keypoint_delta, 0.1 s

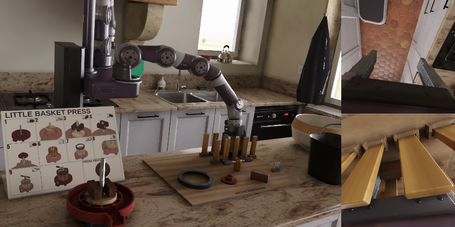R 368 576 1581, 10 97 -23, 90 1 43, 88. L -355 272 2093, 0 100 0, -50 0 87, 94. Base. Camera 623, 2 26 97, 100 -10 0

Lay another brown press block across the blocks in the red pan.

R500500500537501517465500482 L500500500 B500500500
